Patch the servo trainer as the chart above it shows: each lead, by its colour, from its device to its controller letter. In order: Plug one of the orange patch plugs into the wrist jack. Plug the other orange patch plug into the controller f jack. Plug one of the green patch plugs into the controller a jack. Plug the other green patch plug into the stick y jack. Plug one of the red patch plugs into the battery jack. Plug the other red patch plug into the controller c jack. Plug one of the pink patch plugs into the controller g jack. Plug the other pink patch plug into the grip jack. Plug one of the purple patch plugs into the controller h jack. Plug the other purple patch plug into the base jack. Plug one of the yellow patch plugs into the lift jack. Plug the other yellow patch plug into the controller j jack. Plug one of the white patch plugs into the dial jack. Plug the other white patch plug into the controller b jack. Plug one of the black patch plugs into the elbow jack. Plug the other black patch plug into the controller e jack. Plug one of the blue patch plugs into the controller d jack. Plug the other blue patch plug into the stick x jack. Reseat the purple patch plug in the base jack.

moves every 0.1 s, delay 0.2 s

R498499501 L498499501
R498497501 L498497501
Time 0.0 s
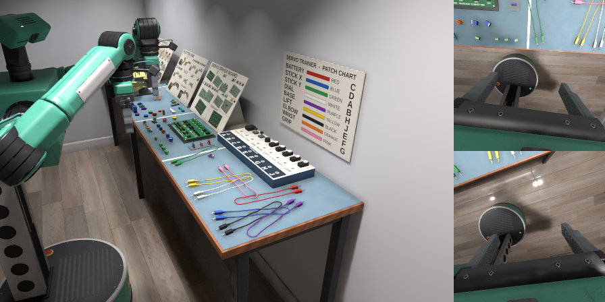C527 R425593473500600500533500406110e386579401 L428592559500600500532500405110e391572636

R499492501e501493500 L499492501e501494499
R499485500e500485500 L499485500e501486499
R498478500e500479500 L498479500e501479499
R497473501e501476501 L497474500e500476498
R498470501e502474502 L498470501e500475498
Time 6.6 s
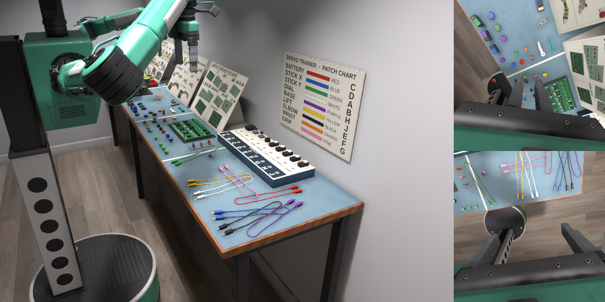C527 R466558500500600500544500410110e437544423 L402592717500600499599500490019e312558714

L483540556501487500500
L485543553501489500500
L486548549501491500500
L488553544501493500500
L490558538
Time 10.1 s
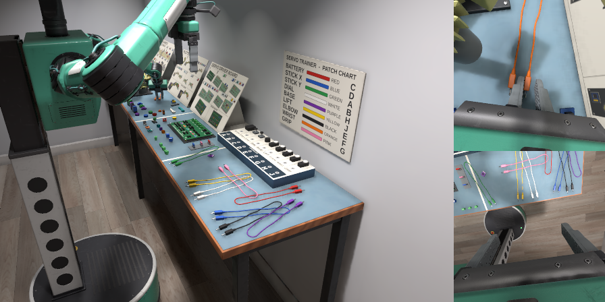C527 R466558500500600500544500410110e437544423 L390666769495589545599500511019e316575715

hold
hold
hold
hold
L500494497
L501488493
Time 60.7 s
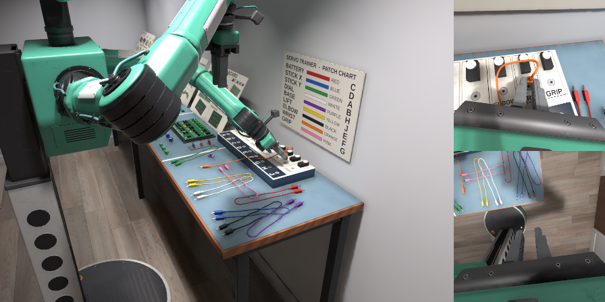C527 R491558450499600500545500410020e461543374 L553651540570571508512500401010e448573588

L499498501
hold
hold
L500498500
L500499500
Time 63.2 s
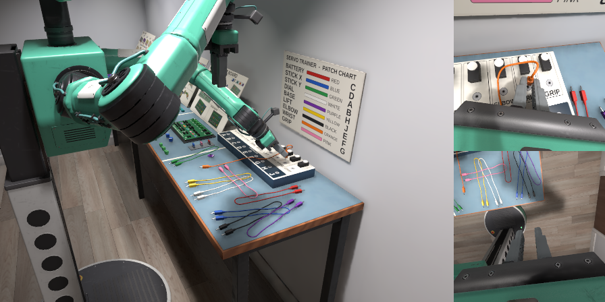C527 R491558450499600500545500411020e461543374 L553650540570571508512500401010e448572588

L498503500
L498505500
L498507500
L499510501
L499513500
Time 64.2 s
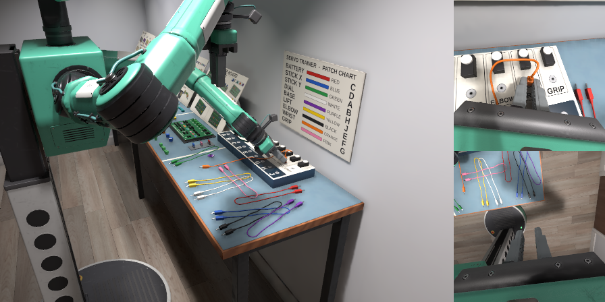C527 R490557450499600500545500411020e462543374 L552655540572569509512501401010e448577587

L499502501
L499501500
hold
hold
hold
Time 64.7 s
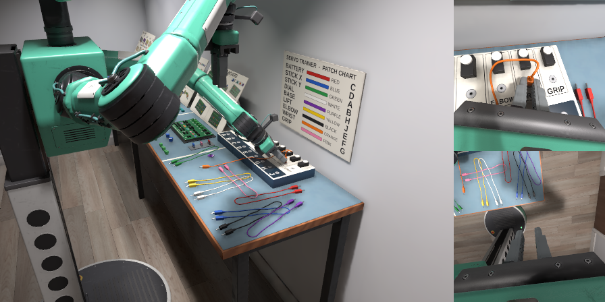C527 R491558451499600500545500410020e461543374 L553655540570570509512501401010e448576587

L498501500499500500514
L498501500499500500509
hold
hold
L497497501
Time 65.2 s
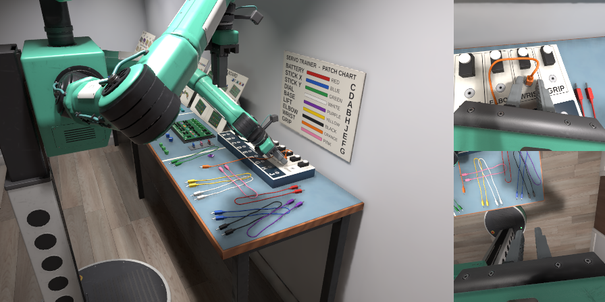C527 R491558450499600500545500410020e461543374 L553656539570571508512500401019e448576587

L493489501
L488480500
L480470500500500501500
L471464501500500505500
L461461504499500514500
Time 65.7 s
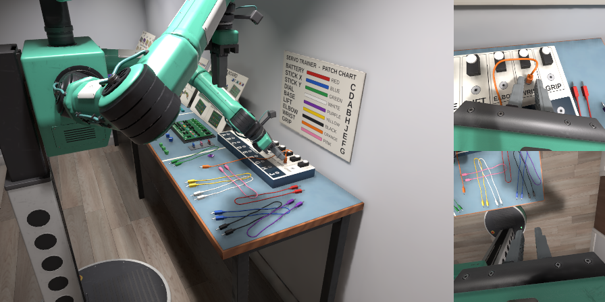C527 R491558450499600500545500411020e461543374 L548649539570571508512500401019e448570592

L454464506498500523500
L452472507497500530500
L453482506496501534500
L453492505496501536500
L453498506496500536500
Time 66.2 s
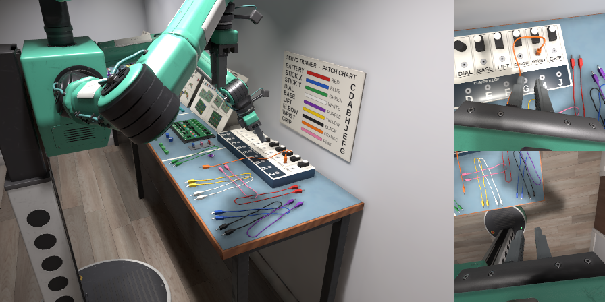C527 R491558450499600500545500411020e461543374 L526633542537593505511500401019e444554602

L452504505496500536500
L453509506496500536500
L455515505496501536500
L457520505496500536500
L458526504496500535500
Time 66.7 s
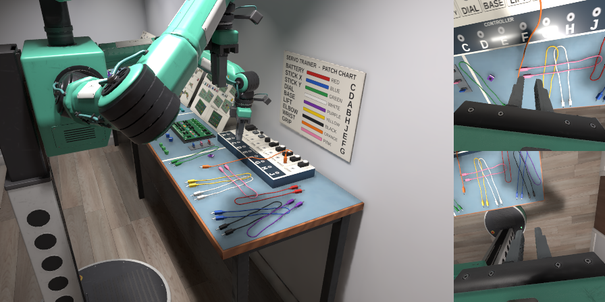C527 R491558450499600500545500410020e461543374 L503636544476597498511500401019e445562601

L460530504497500533500
L465533503498501526500
L471534502498501518500
L480530502499500509500
L488522501500500503500
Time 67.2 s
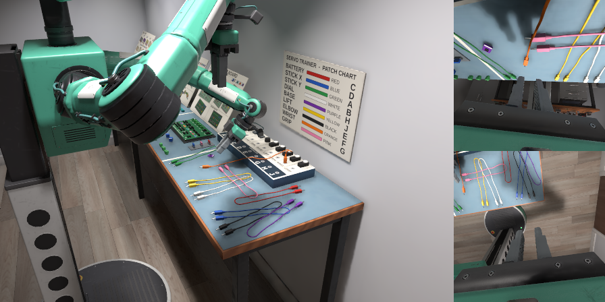C527 R491558450499600500545500410020e461543374 L485652546432573493510500400019e446583594

L494511501
L497504500
hold
L499499500500500500500
hold
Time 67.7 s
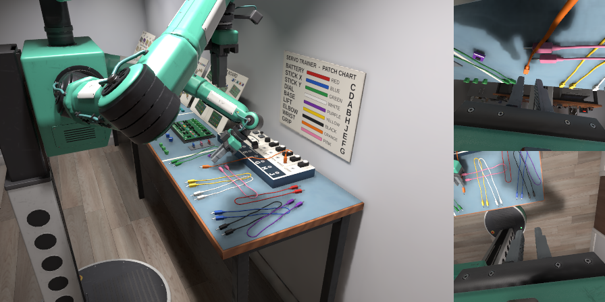C527 R491558450499600500545500411020e461543374 L482658546430571493510500400019e445587593

L497499501
L492500503
L486503504500501500500
L484511504
L485518502500501500500
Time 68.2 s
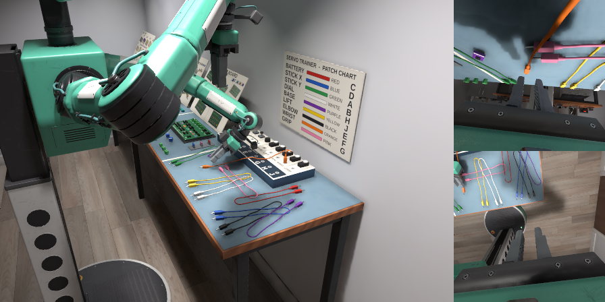C527 R491558450499600500545500410020e461543374 L480659547429571494509500400019e444587596

L489518501
L493514500
hold
L498501500500500500481
hold
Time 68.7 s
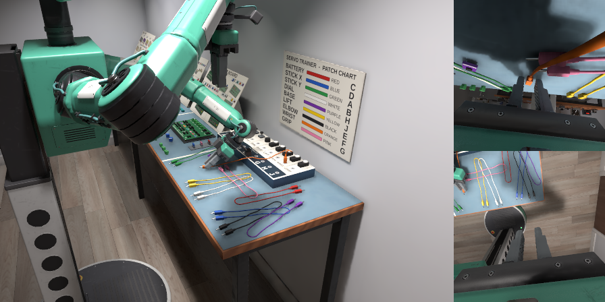C527 R491558450499600500545500410020e461543374 L476666547429570494508500400019e443591597

hold
hold
L499498501
L500489501
L502478501500500499500e503485503
L509466502500499494500
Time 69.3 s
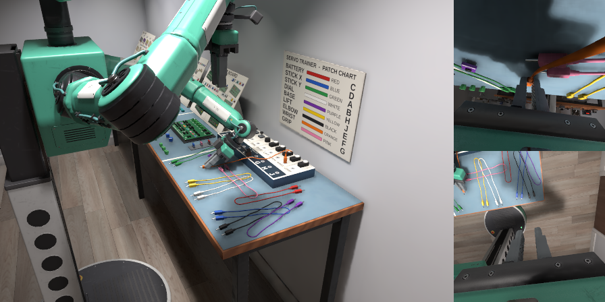C527 R491558450499600500545500411020e461543374 L476665547429570494508500400010e443590598

L517459503501497489500
L523459504502495479500
L525465504503493471500
L526470504505492467500
L526474504506492467500
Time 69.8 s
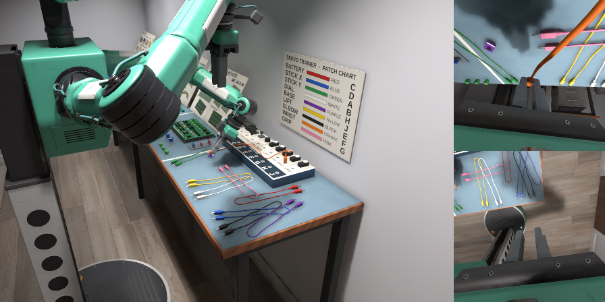C527 R491558450499600500545500411020e461543374 L485647549452587493515500401010e442573608

L528477503506492467500e490463516
L529478503507492467500e492463509
L530480504509492467500
L531483504510492467500
L533487505511492467500
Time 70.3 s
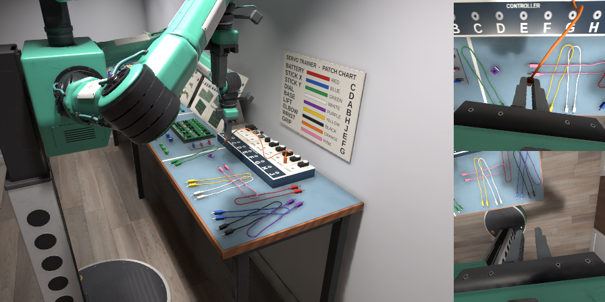C527 R491558450499600500545500410020e461543374 L500635550509600503530501404010e437553615

L534492505512492468500
L538501506512492469500
L540512506512493472500
L532526506509495481500
L520535504505498490500
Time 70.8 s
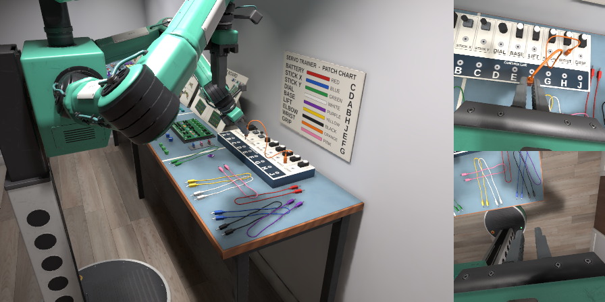C527 R491558450499600500545500411020e461543374 L520634553557577527543500410010e441548605

L509533504
L502525503
L498514502
L498505500
hold
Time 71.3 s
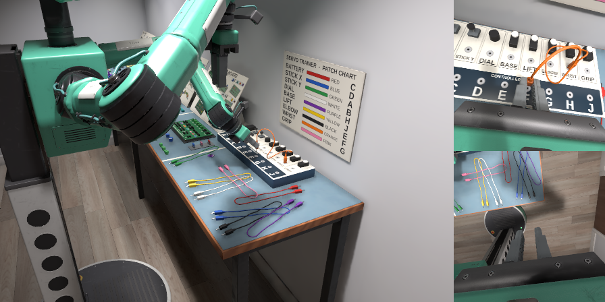C527 R491558451499600500545500411020e461543374 L526648555563571531544500410010e445559600

hold
L498503500
L498507499
L499507499
L499505500
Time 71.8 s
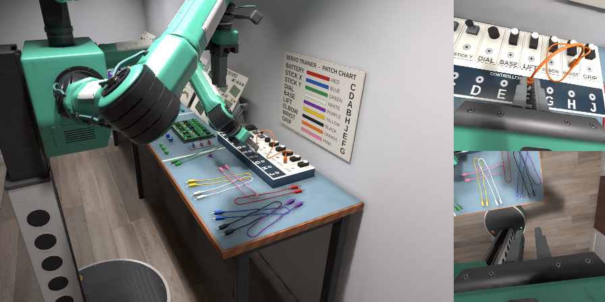C527 R491558450499600500545500410020e461543374 L526650554563571532544500410010e445560600

L499505501
L498507501
L498509501
L499513501
L499514500
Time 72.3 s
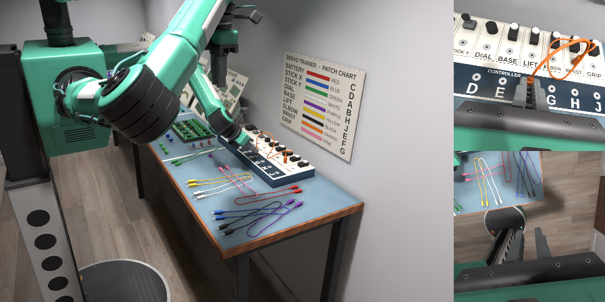C527 R491558450499600500545500411020e461543374 L526653554563571532544500410010e445563599

L499515501499500500500
L499513501
L499512501499500502500
L499507501
L499501500
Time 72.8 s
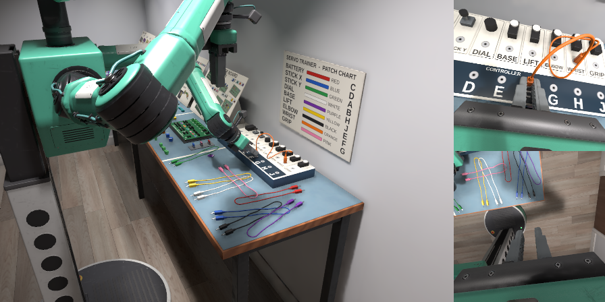C527 R490558450499600500545500410020e462543374 L526655554565569532545500411010e446565598

L499500500
hold
hold
hold
L498500500500500500515
